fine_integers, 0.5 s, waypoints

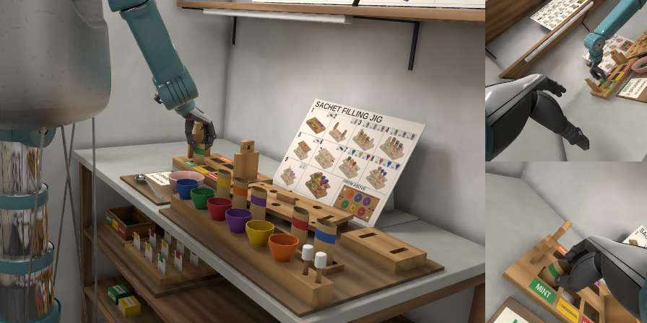R 514 -260 96, 4 -1 -100, 79 -61 4, 22, tips 15 30 124, 22 67 125, 4 67 125. L 464 101 231, 27 -44 -86, -45 73 -51, 96, tips 15 12 123, 21 -106 124, 4 -106 125. Base. Camera -1029 -821 495, 93 25 -26, 28 -96 7
51424,-25990,9597,27924,13723,535,2238,1520,2959,12375,2157,6682,12498,376,6713,12486,46448,10090,23144,-7856,27875,-7726,9600,1514,1197,12310,2121,-10566,12424,412,-10619,12530,0,0,0

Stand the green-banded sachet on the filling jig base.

51421,-25992,9640,28002,13613,447,3847,1523,1976,12375,2162,7307,12502,376,7313,12486,46451,10093,23147,-7856,27874,-7725,9600,1513,1197,12310,2122,-10566,12424,412,-10619,12530,6,5,1
